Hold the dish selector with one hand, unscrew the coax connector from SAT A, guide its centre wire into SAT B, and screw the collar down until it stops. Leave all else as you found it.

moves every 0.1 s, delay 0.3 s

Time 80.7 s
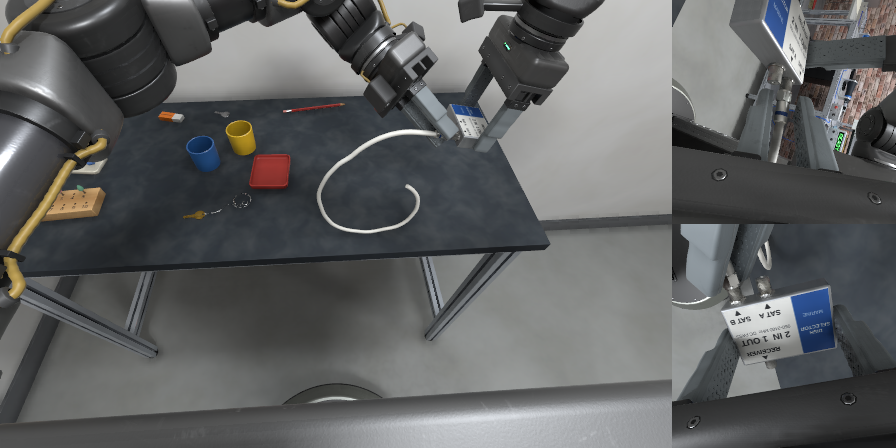C556 R552578348479598498494501600074e617505311 L541575339567545441520412456019e448540330

L501500499501501500500
L500500500508502500500
L500500500517503501500
L499501500529506501500
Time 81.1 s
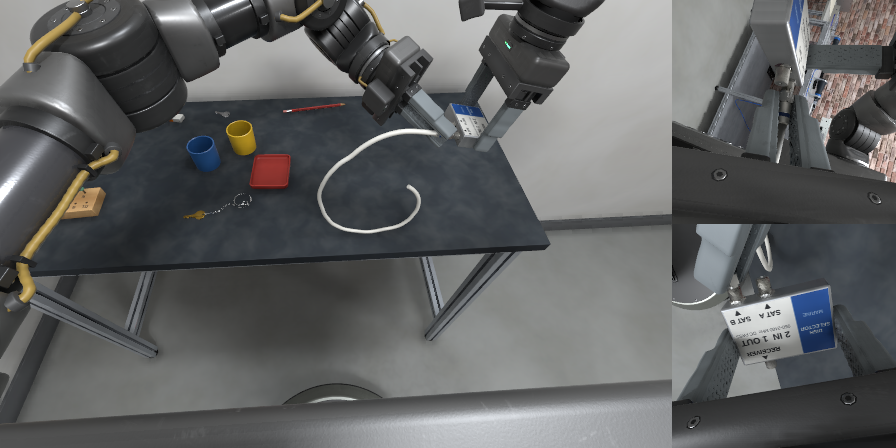C556 R552578348478598498494501600074e617505311 L541575339569537438520408468011e449544330

L499501500538508502500
L499502501547509503500
L500501502552510503500
L499501503555511503500
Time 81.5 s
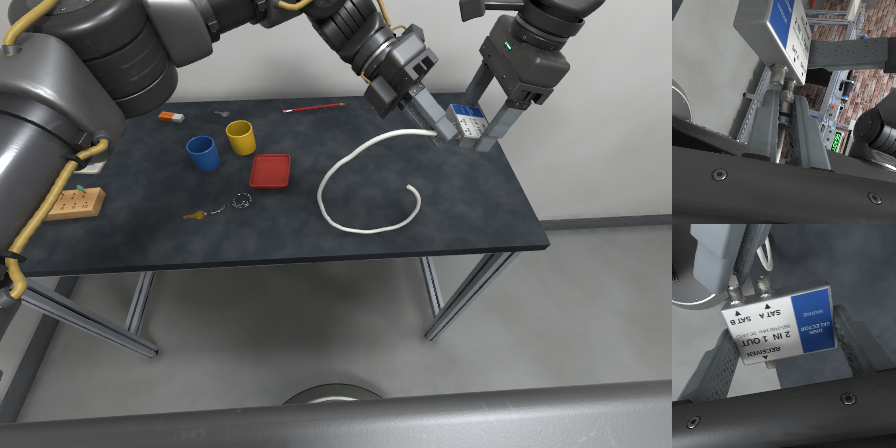C556 R553578348478598498494501600074e617505311 L542575339566551444519417448011e448538329

L499500503557512503500
L499499503556511503500
L500499503555511503500
L500498503551511503500
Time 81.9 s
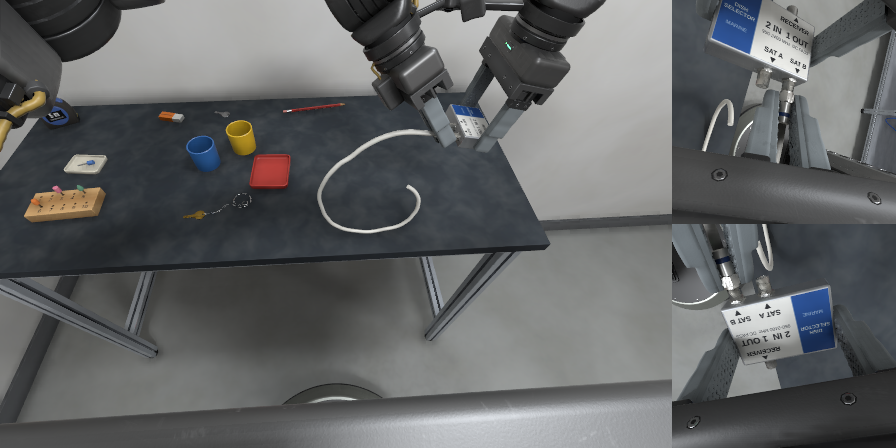C556 R553578348478597497494501600074e617506311 L541576341557582490510481402011e442517324

L500498502545509503500
L501498502534507502500
L501498501524505502510
L500498500513503501508
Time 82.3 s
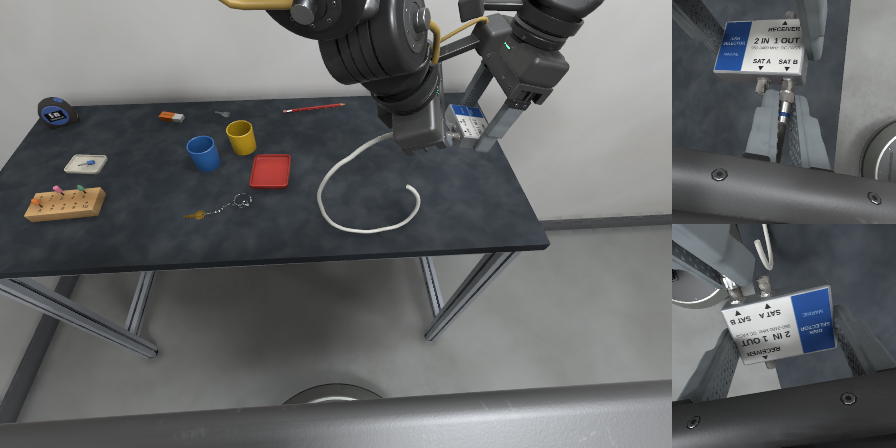C556 R552578348479598498494501600074e617505311 L541576342555575537497546411011e443508321

hold
L500500500
L500500501498500500500e500497499
L500501500492498500500e496498500
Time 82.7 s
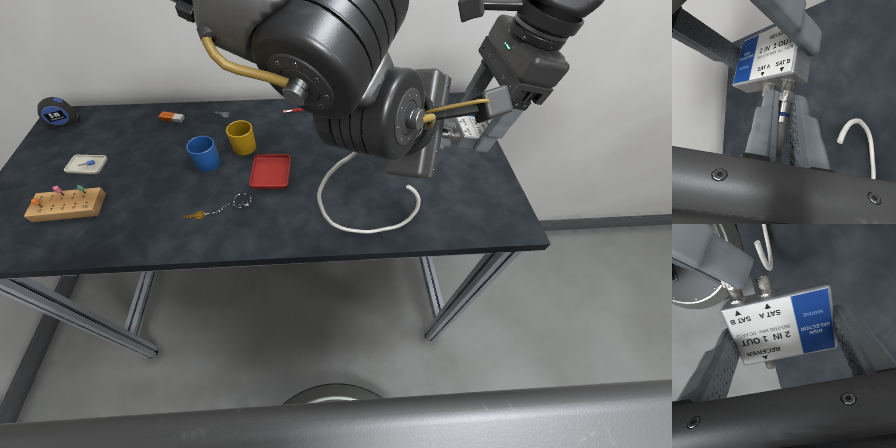C556 R552578348478598498494501600074e617505311 L541575342557558558490575435019e448505318

L499501499483497499500
L498501498471494498500
L496500499461492498500
L497501498453491497500
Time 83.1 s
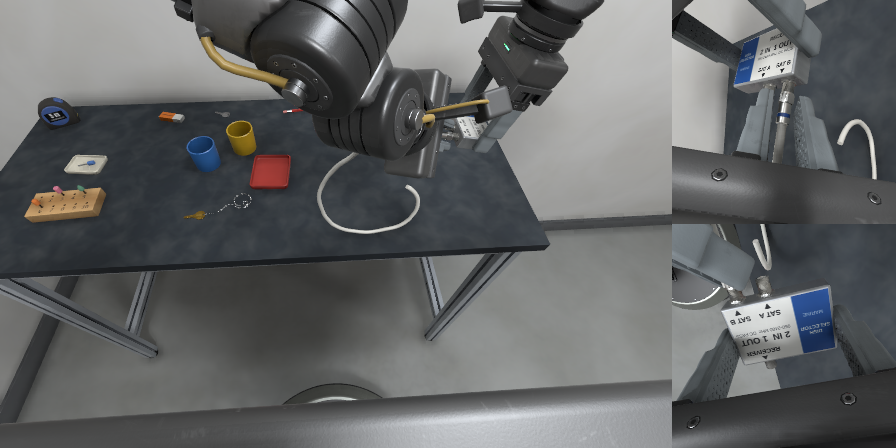C556 R552579348479598498494500600074e617505311 L541576342557560556490573432019e448505318

L498501497447490497500
L500500496444490497500
L501499496443490496500
L503500495443489496500
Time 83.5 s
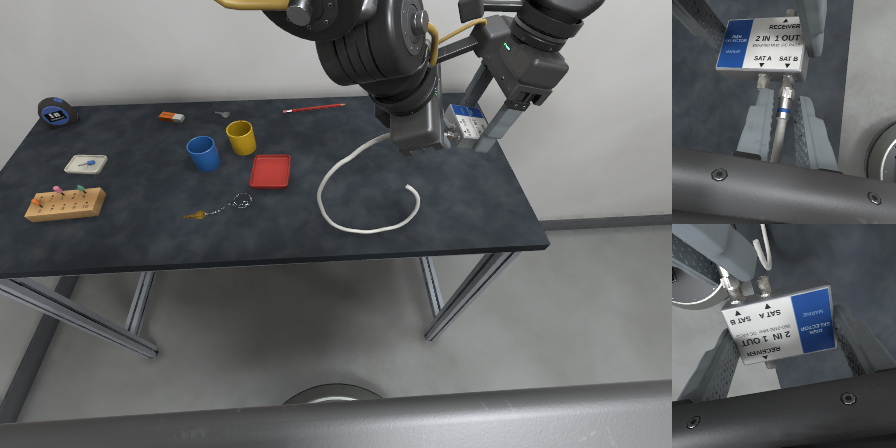C556 R552578348479598498494500600074e617505311 L540576341555581521502523403019e441513323

L503500496444489497500
L503498496449491497500
L502497497454492497500
L501498498465494497500
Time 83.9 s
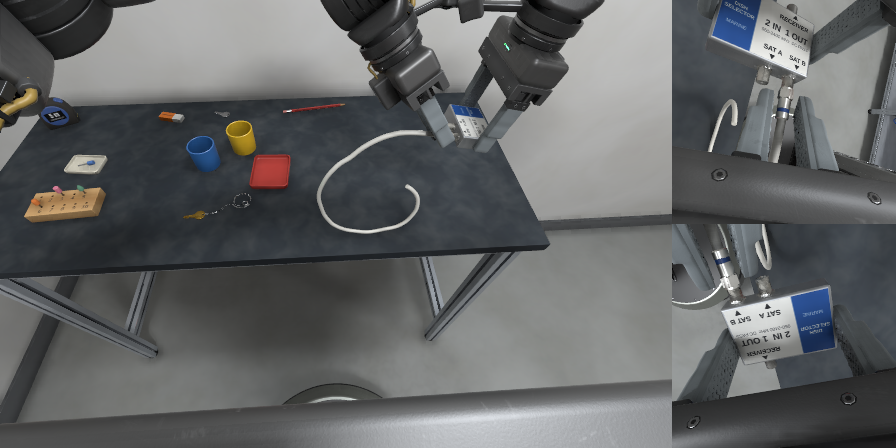C556 R552578348479598498494500600074e617505311 L541576340560572467516448416019e445529328

L500499499475495498482
L500499499487498499500
L500499498495499500500
hold
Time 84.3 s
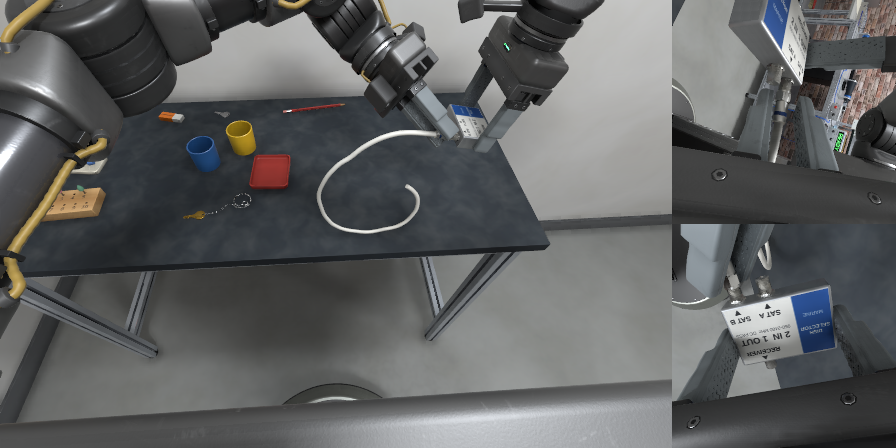C556 R552578348479598498494501600074e617505311 L541575339568542439520410460019e449542330

hold
hold
L500500500501501499500
L500500499508502500500
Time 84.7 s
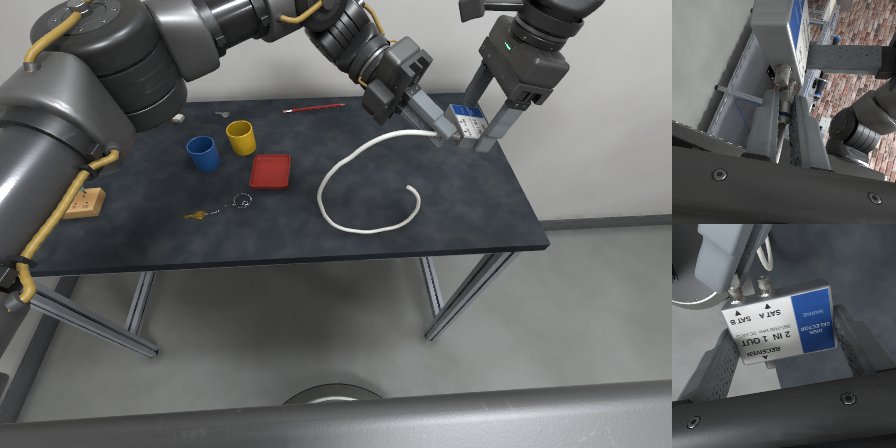C556 R552578348478598498494501600074e617505311 L541575339569537438520408468011e449544330

L500500499516503501500
L500500499528505502500
L500501500537508502500
L500502501546510502500
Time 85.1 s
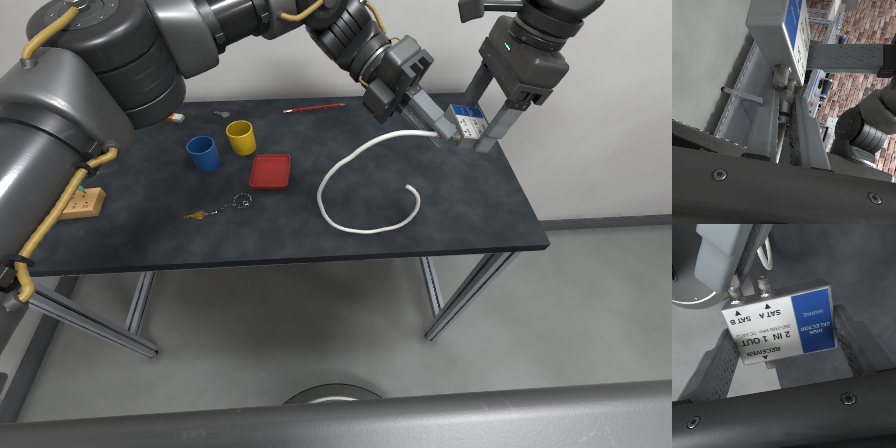C556 R552578348478598498494501600074e617505311 L541575339568541439520410461011e449543330

L499502502552511502500
L499501503556511503500
L499500503556511503500
L499500503556511503500
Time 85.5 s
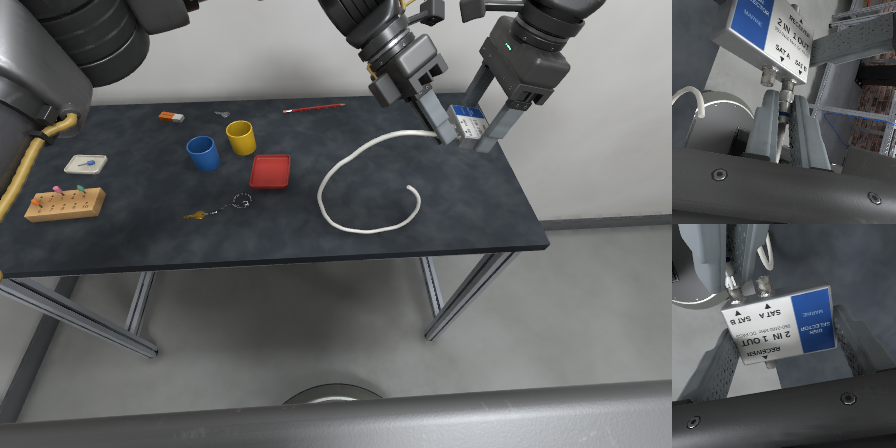C556 R553578348478598497494501600074e617506311 L541576340560570463516443419011e446530328

L500499503556511503500
L500499503556511503500
L500498503554511504500
L500497502550510504500
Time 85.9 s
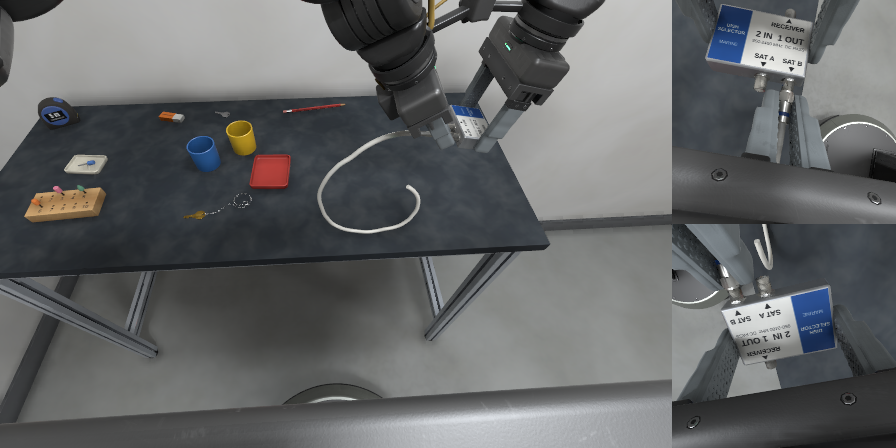C556 R553578348478598498494501600074e617506311 L541576341555582516503517401011e442513323

L501497502544509503500e530493492
L501497501534507503500
L501497501525505502500
L500498500514503501500
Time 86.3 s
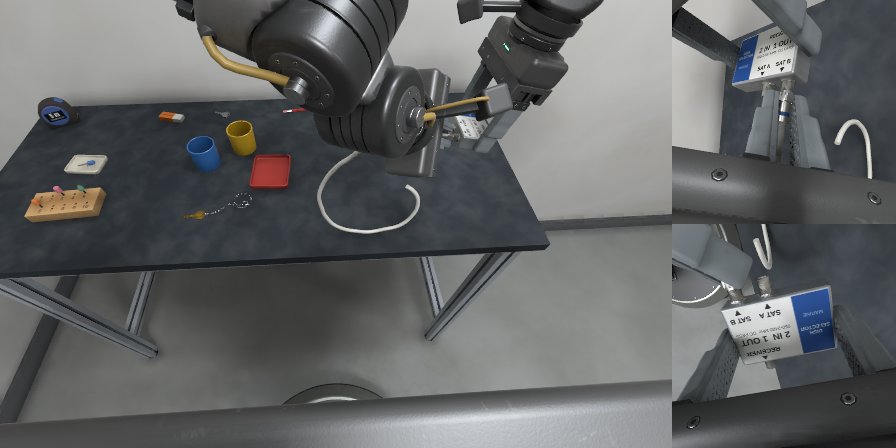C556 R553578348479598498494501600074e616505311 L541576342558552563488582443011e451505318

L500499500
hold
hold
L500499500500500500510
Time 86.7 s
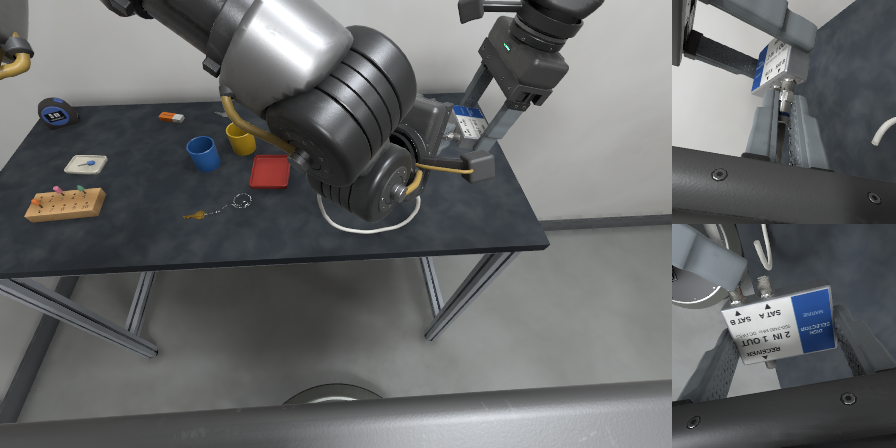C556 R552578348479598498494501600074e617505311 L541575343560538570484592464011e457505317

L501500500500500500508
hold
L500500499
L499500499499500500500
L499500500492499499500
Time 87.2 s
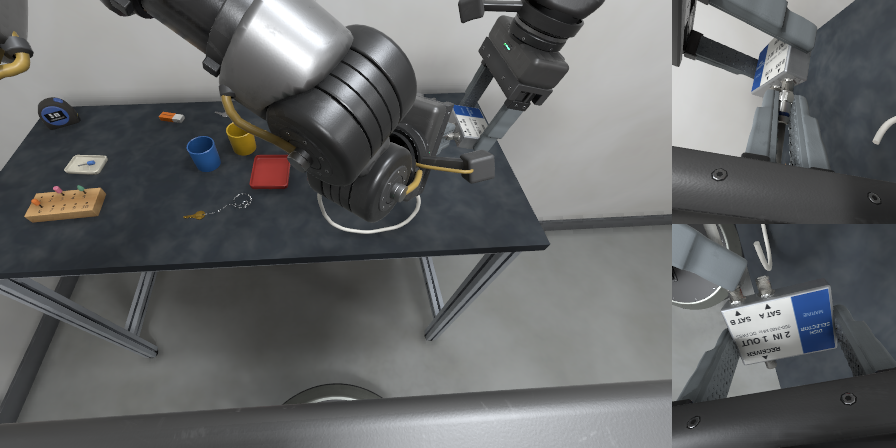C556 R553578348478598498494501600074e617505311 L542575343560538570484592464018e457505317

L500500500482497499500
L499501500469494499500
L498502498458492498500
L497502497449490497500
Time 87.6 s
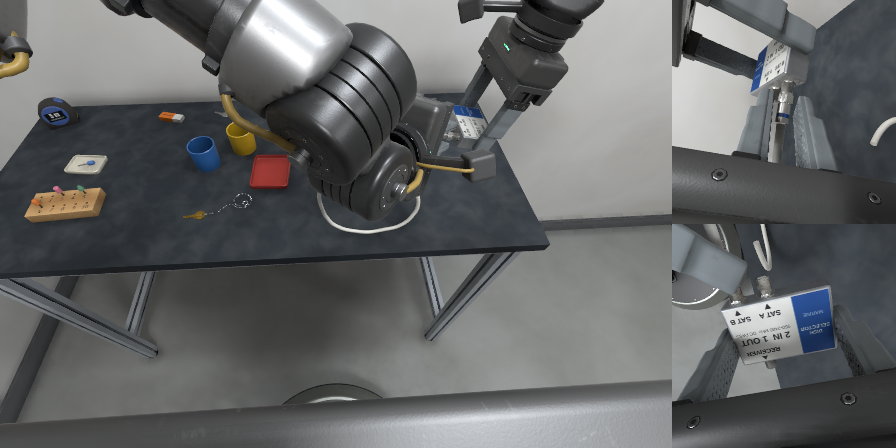C556 R552579348479598498494500600074e617505311 L541575342560540569485591461019e456505317

L496501497442489497500
L497500496439489497500
L499500496438488496500
L501500496438488496500
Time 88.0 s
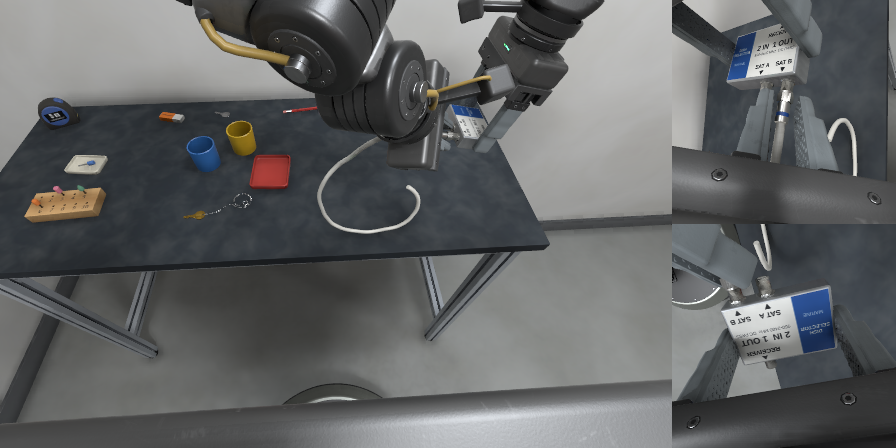C556 R552578348479598498494500600074e617506311 L541576342556570546494558419019e445506320

L502500496438488497500
L503499495437488497500
L504498495438488496500
L503497496439488496500
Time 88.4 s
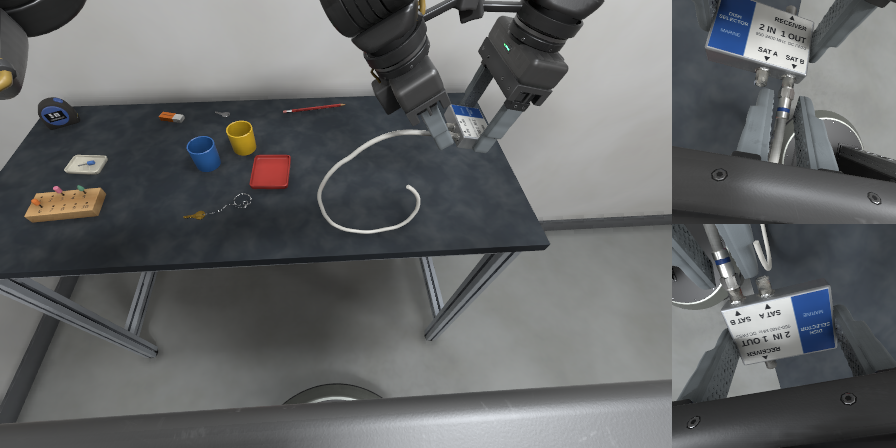C556 R552578348479598498494500600074e617505311 L541576341557581488510479403019e442519325

L501497497440489496500
L501497498444490497500
L501498499451491497500
L501498499461493498500
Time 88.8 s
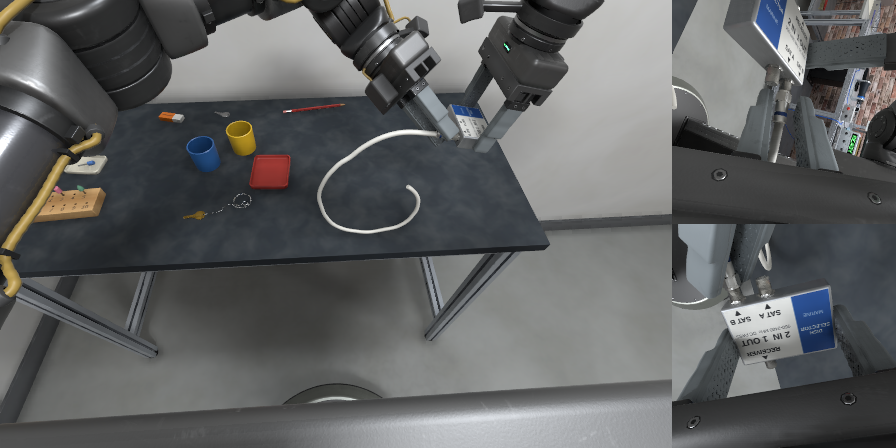C556 R552579348479598498494500600074e617505311 L542575340567546441520413455019e448540330

L500499499472495498482
L500499499486497499500
L500500499
hold
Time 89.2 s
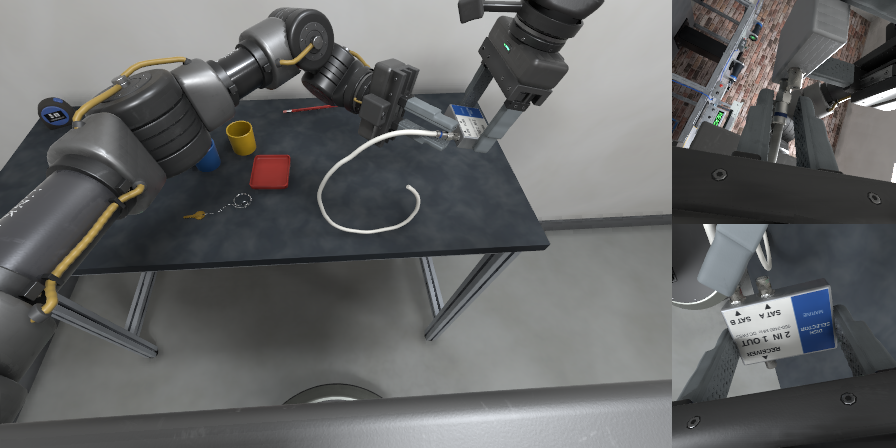C556 R552579348479598498494501600074e617505311 L542574339576498435518404523019e449564329

L500499499500500500500
hold
L500499500501500500500
L500500499508502500500
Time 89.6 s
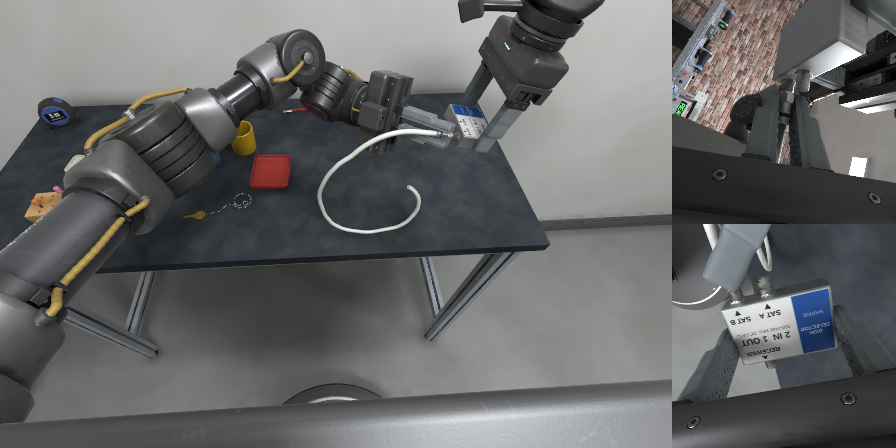C556 R552578348478598498494501600074e617505311 L542574339578490438516408536011e448571328

L500501499518504500500
L500501499531506501500
L500502499542508502500
L500502499552510503500
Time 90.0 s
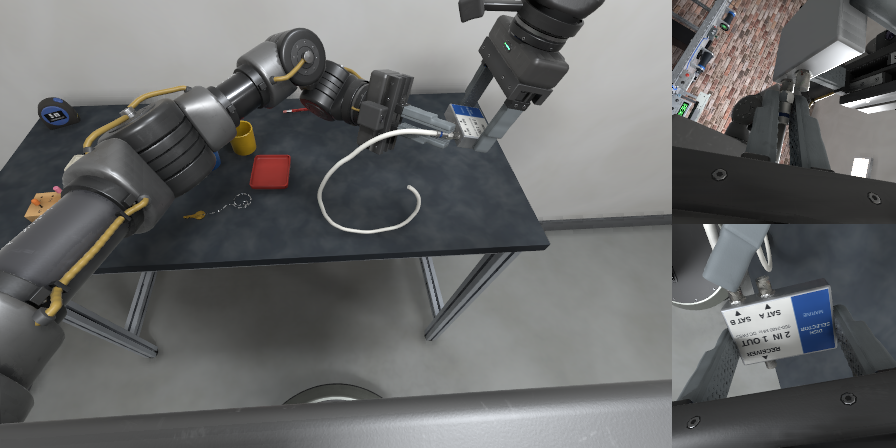C556 R552578348478598498494501600074e617505311 L542574339577492437517407533011e448569328

L499503500558511503500
L499503501560512503500
L499502502561512503500
L499501503561512503500e485451489
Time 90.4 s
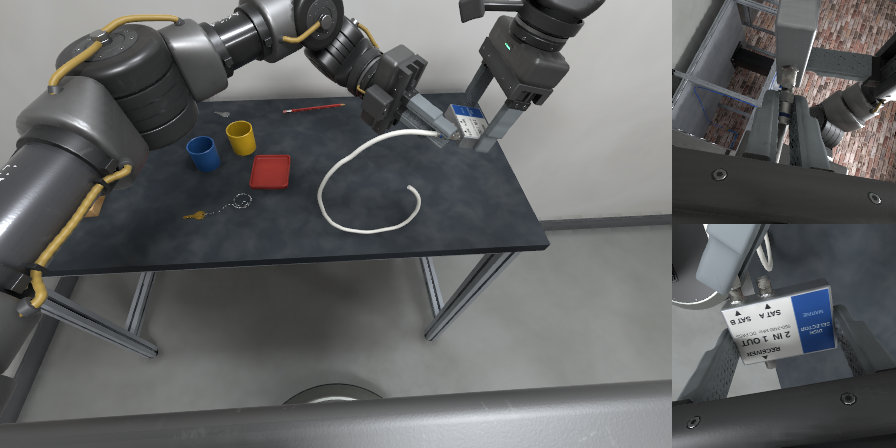C556 R553578348478598498494501600074e617506311 L542575339570529435520404479011e449547330

L499500503561512503500
L499500504560513503500
L499499504560513503500
L500498504561513503500
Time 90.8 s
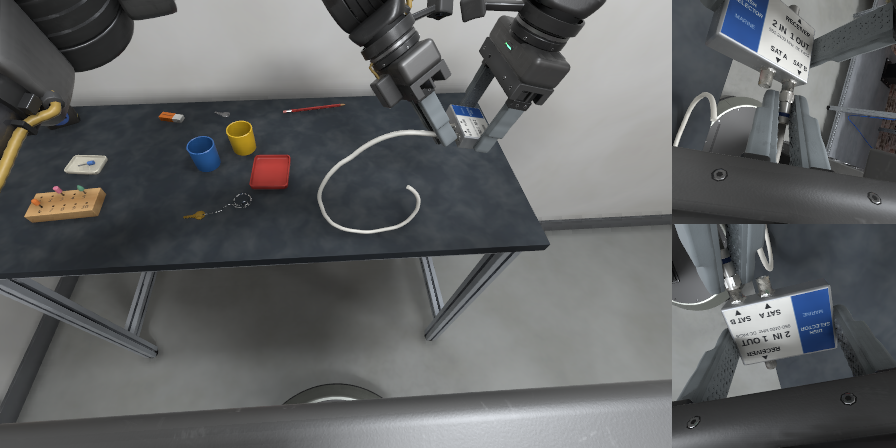C556 R553578348478597497494501600074e617506311 L542577340558579478513465407011e443519325

L500497503560512503500
L501497502554511503500e526482487
L501497502548510503500
L501497501537507503500
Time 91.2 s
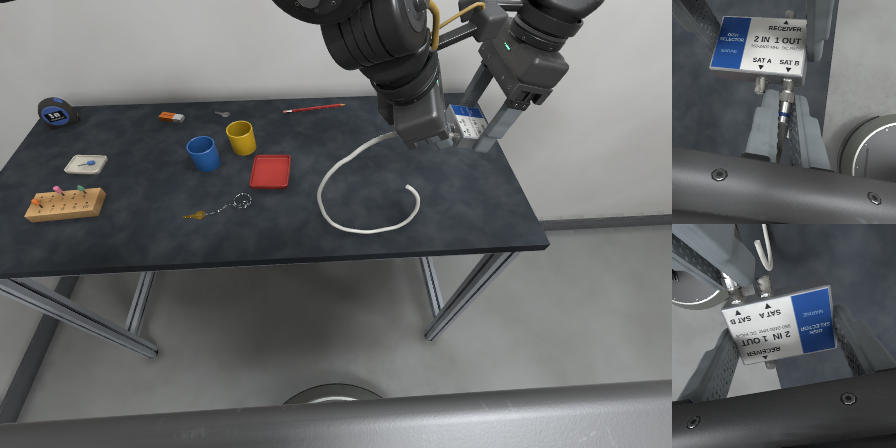C556 R552578348478598498494501600074e617506311 L541577342555578531498538407011e443508321

L501497501527505502510
L501498500514503501508
R500500501501501500500
hold
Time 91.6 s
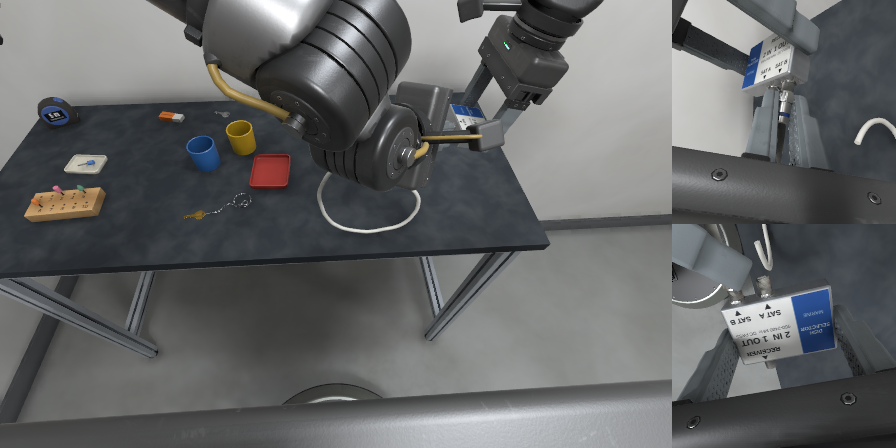C556 R552578348479598498494501600074e616505311 L541575343559546566486587453011e453504317

L499500500498499500500
L500501500491498499500
L500501500482496499500
L499502500469494498500
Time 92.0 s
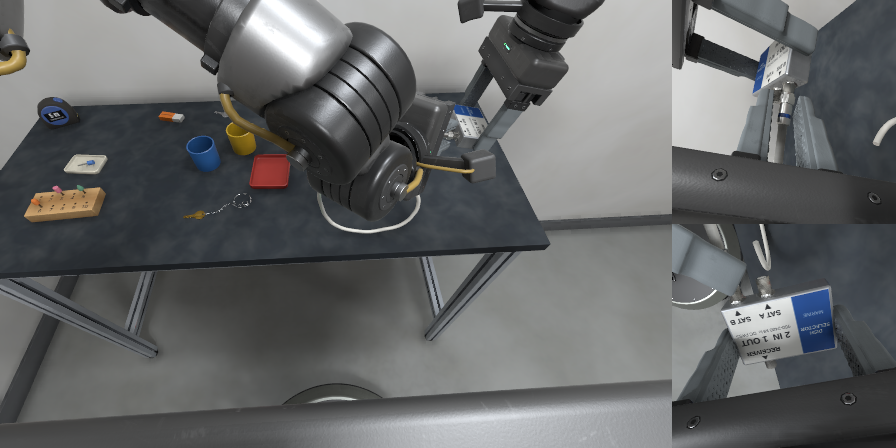C556 R552578348479598499495500600074e617505311 L542575342561538570484592464019e457504317

L498502499458492498500
L497502498448490497500e469507508
L497501496443489497500
L498500495439488496500
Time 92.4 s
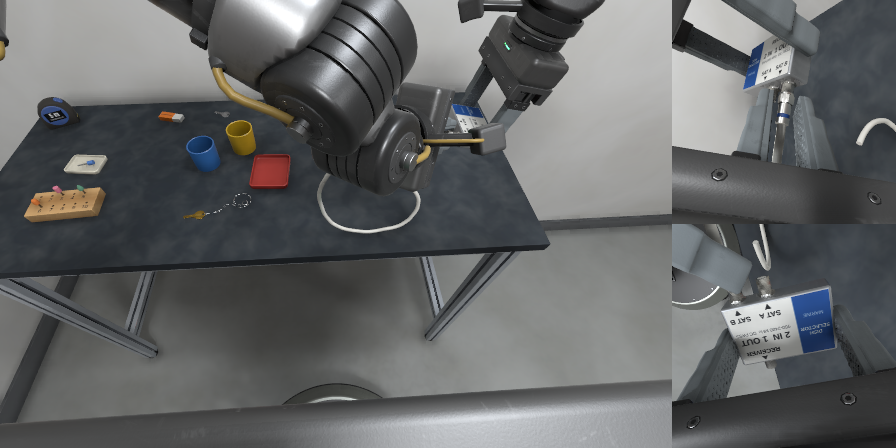C556 R552578348479598499495500600074e617505311 L541575343558552563487582444019e452504317

L499500495438488496500
L500500496437488496500
L502500496437488496500
L503500496437488496500
